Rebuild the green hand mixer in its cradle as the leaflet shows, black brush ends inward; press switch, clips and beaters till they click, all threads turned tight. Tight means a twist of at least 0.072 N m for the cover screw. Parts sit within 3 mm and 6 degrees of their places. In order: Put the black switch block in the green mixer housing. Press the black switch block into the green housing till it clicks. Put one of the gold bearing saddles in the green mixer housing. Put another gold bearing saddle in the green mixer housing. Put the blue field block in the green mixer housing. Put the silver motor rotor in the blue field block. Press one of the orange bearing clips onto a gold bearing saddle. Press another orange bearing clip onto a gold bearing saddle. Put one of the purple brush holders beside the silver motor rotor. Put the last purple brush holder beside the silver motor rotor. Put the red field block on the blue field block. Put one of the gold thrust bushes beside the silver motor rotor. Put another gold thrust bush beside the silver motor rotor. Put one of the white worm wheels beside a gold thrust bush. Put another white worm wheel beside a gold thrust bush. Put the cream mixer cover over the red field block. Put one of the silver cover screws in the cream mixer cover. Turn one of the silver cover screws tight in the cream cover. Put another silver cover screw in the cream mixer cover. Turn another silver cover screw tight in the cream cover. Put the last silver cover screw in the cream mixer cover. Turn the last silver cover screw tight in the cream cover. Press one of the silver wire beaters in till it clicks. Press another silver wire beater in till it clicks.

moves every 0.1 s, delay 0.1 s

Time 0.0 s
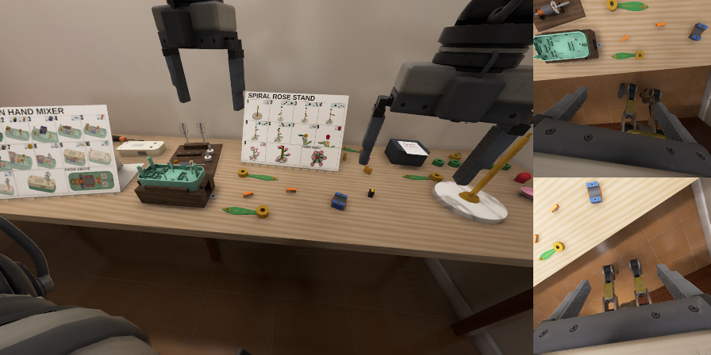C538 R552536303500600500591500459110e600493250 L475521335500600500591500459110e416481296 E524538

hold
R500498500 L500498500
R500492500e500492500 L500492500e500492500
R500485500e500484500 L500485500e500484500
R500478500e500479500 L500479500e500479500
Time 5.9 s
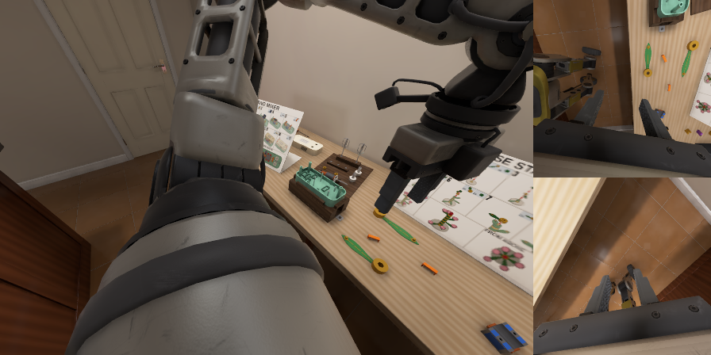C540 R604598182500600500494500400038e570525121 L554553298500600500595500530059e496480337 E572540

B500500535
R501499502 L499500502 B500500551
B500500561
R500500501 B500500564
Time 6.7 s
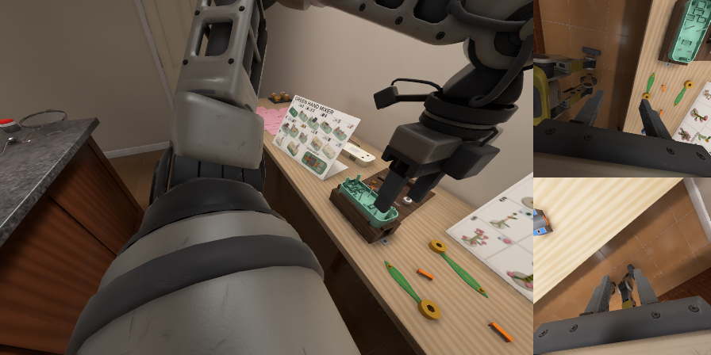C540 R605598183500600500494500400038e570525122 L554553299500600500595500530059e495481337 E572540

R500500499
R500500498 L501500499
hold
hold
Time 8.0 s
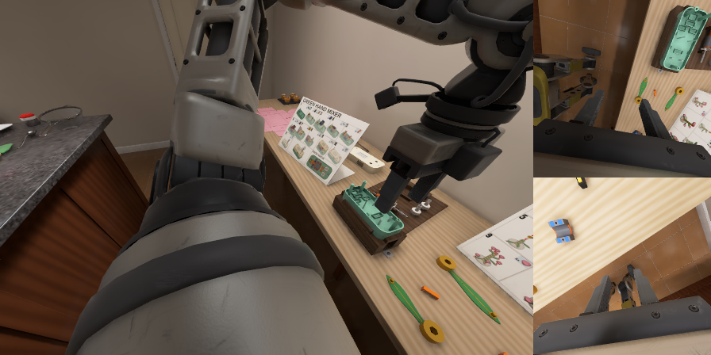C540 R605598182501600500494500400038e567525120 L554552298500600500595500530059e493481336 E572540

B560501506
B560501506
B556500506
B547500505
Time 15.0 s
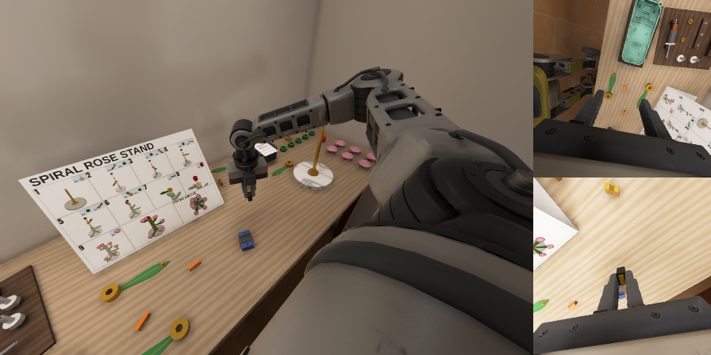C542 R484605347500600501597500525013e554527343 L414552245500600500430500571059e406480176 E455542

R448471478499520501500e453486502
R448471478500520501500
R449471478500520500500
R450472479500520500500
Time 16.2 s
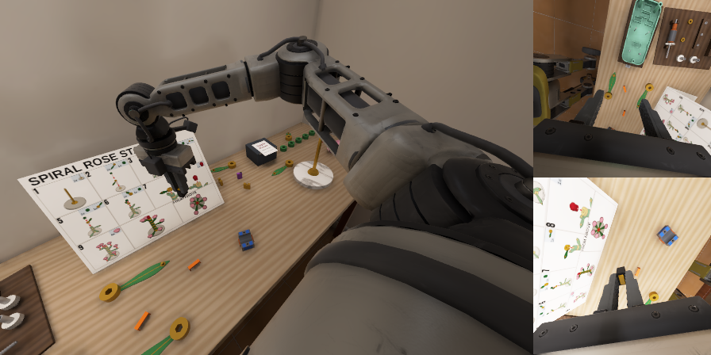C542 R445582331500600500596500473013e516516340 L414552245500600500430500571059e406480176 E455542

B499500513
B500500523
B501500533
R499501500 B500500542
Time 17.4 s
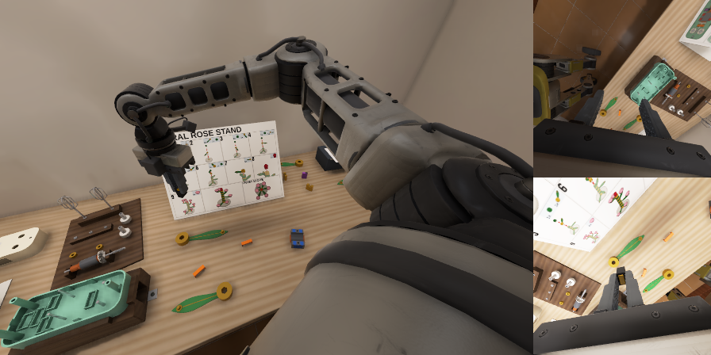C542 R444582331500600500596500473013e519516340 L414552245500600500430500571059e404480178 E455542

B500500581
B500500580
B500500578
B500500574
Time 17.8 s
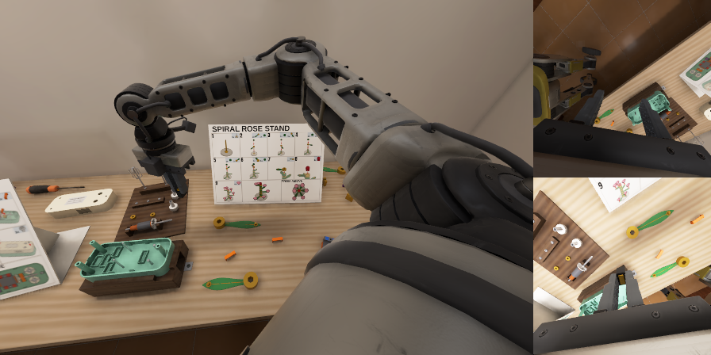C542 R444582331500600500596500474013e519516340 L414552245500600500430500571059e404480178 E455542

B500500569
B500500564
B500500558
B500500550
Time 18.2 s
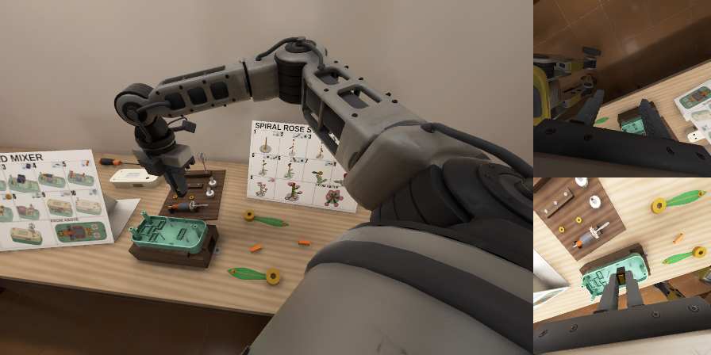C542 R444582331500600500596500474013e518516340 L414552245500600500430500571059e405480177 E455542

R501500501 L500500501 B500500541
B500500532
B500500524
R501500500500501500500 B500500514
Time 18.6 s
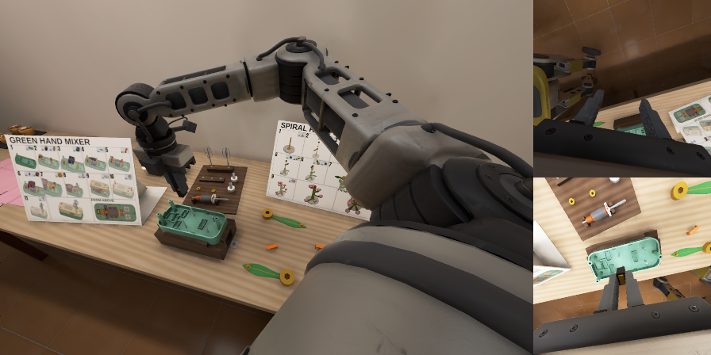C542 R445582331500600500596500474013e517516340 L414552245500600500430500571059e405480176 E455542

L500500501
hold
hold
hold
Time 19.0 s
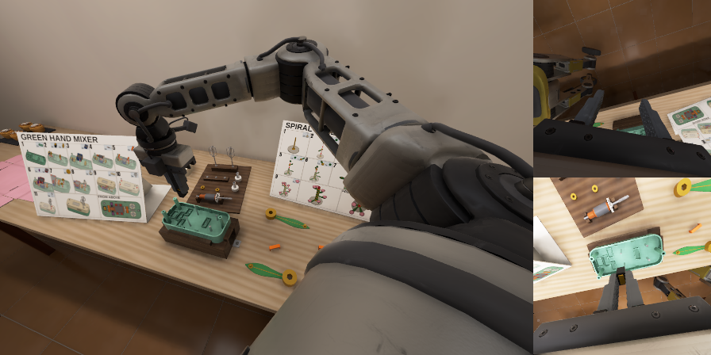C542 R445582331500600500596500473013e516516340 L414552245500600500430500571059e406480175 E455542

R500500500
hold
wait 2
R485504503
R469509506
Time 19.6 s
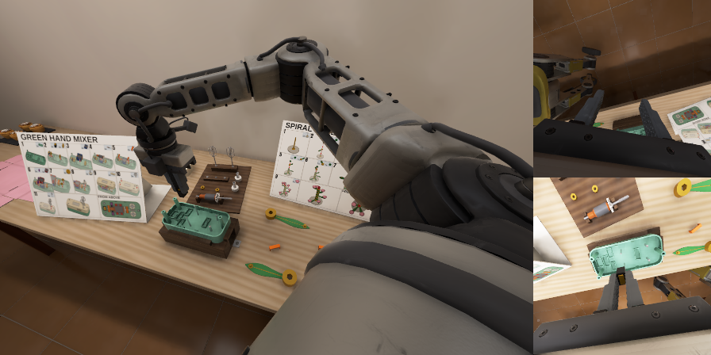C542 R444582331500600500596500473013e516516340 L414552245500600500430500571059e406480176 E455542

R461518508
R462527508
R476533505
R491536502
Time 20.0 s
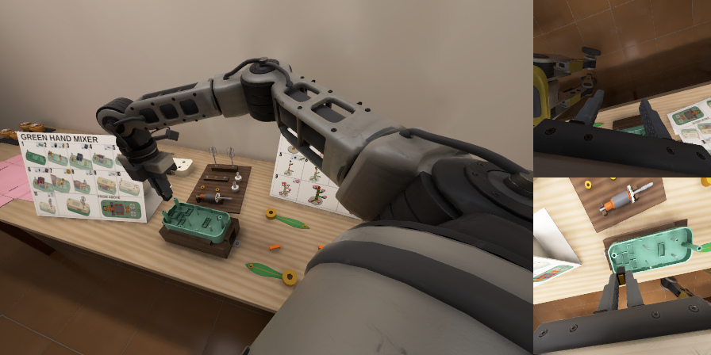C542 R429591334501600500596499473013e501522335 L414552245500600500430500571059e406480176 E455542

R499534501
R500529500
R500517500
R500505500
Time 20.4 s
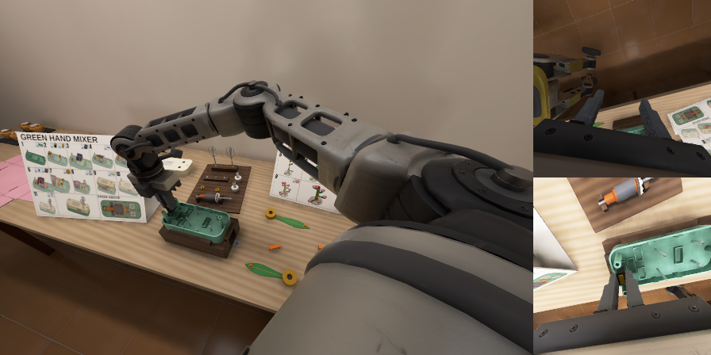C542 R428604335500600500596500473013e498530333 L414552245500600500430500571059e406480176 E455542

hold
hold
hold
R499504500
R499508499500499500500
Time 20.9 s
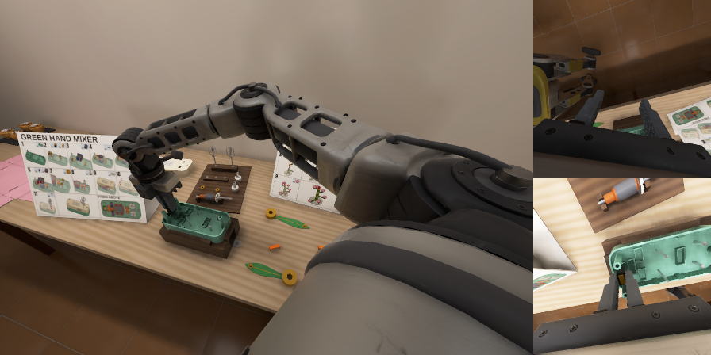C542 R428605335500600500596500473013e498531333 L414552245500600500430500571059e406480176 E455542

R500510499
R500508500
hold
hold
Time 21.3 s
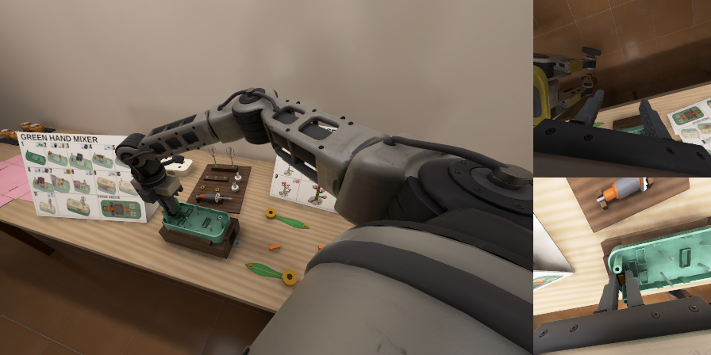C542 R428608334500600500596500474013e497533332 L414552245500600500430500571059e406480176 E455542

R500500500
hold
hold
R500500500500500500510
R500500500500500500506
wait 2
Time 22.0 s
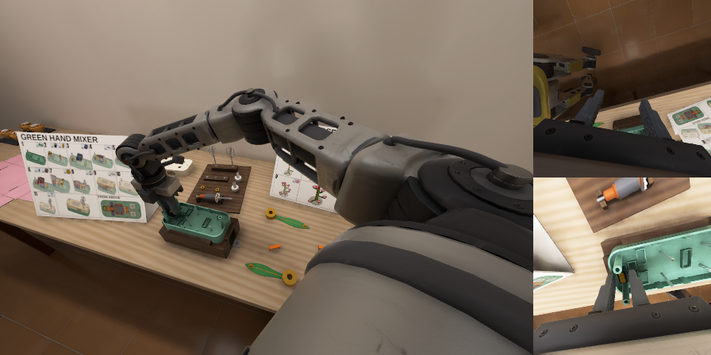C542 R428608335500600500596500474021e497533332 L414552245500600500430500571059e406480176 E455542

R500497500
R500491500
R500489501500500500481
hold
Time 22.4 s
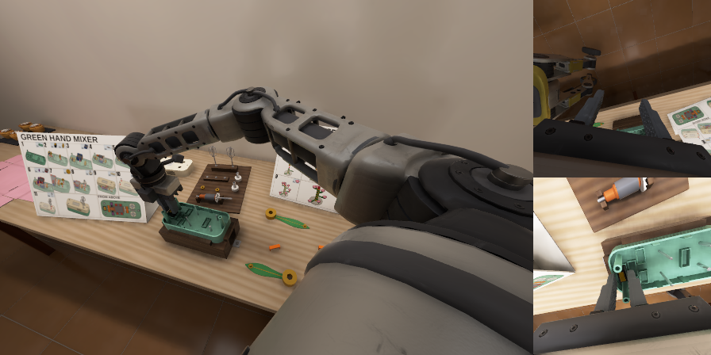C542 R428607334500600500596500474019e497532332 L414552245500600500430500571059e406480176 E455542

R500498500
hold
R500501500
R500504500
R500507500
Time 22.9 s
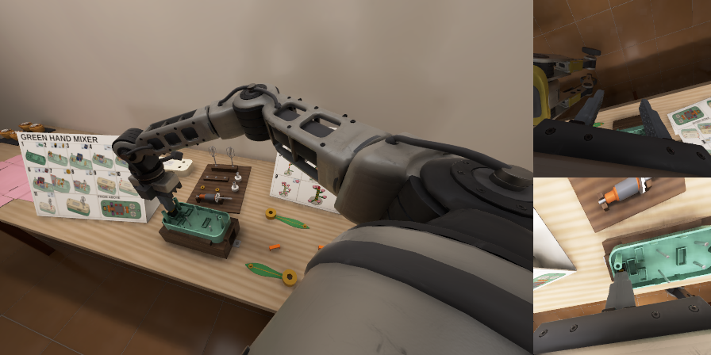C542 R428605335500600500596500474000e498531333 L414552245500600500430500571059e406480176 E455542

R500507500
R500507500
R500508500
R501509500
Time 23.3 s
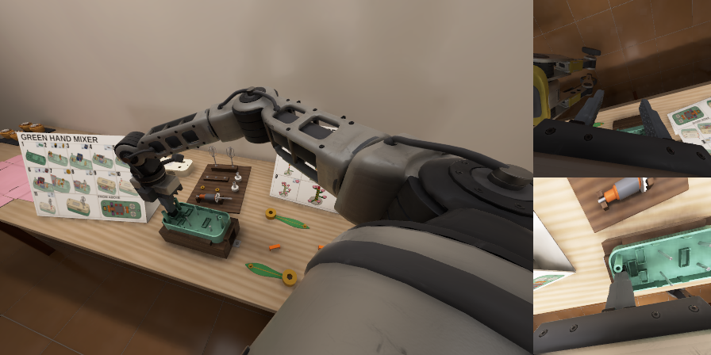C542 R428607335500600500596500474000e497532333 L414552245500600500430500571059e406480176 E455542

hold
hold
R500510500
R500512500
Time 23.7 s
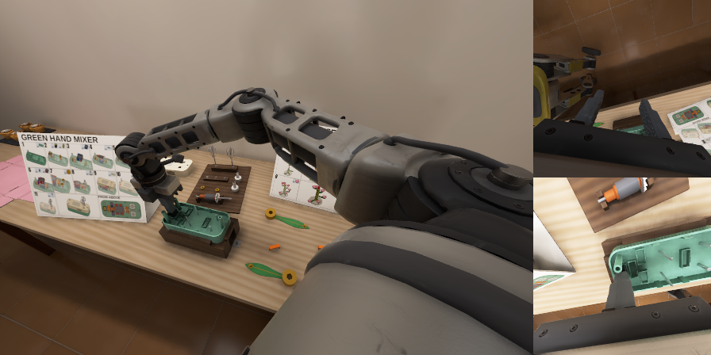C542 R428608335500600500596500474000e497533333 L414552245500600500430500571059e405480176 E455542

R501515500
R501516500
R501517500
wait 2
R501508500
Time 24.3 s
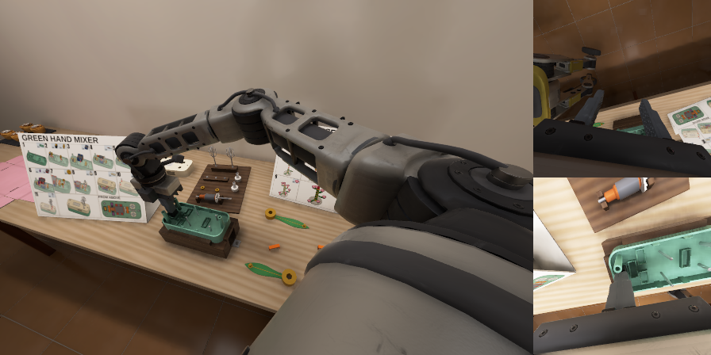C542 R427608335499600501596501474000e496533333 L414552245500600500430500571059e405480176 E455542

R501499500
R500486500
R500472500
R502460500
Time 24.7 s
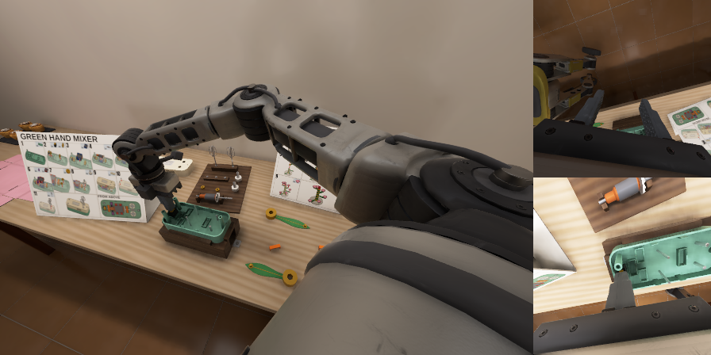C542 R428603335500600500596500474000e498531333 L414552245500600500430500571059e406480175 E455542

R507459501500501500500e510474505
R526472507500503500500
R547489512500505500540
R559499515499506500540
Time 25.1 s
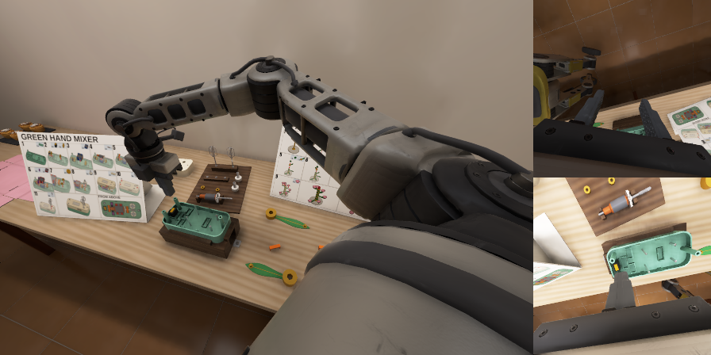C542 R436590337500600501596500471000e504522336 L414552245500600500430500571059e406480176 E455542

R560502515499507500533
R559503515500507499500
R559504515500506499500
R560504515500506499500
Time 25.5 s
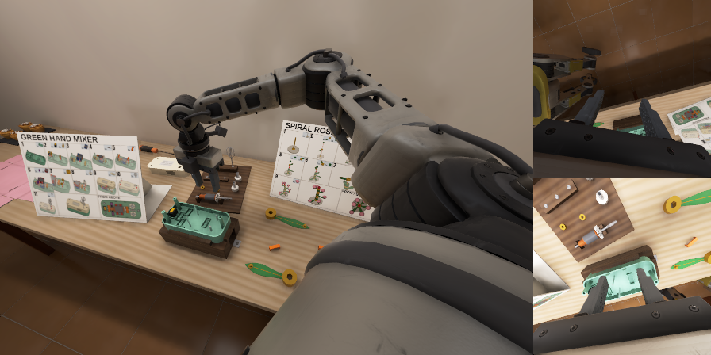C542 R461590343500600500592500462048e529520344 L414552245500600500430500571059e406480176 E455542

R560503515500506500500e557502497
R559503514500506500500e556503492
R559503514500506499500e557505487
R559504515499507499500
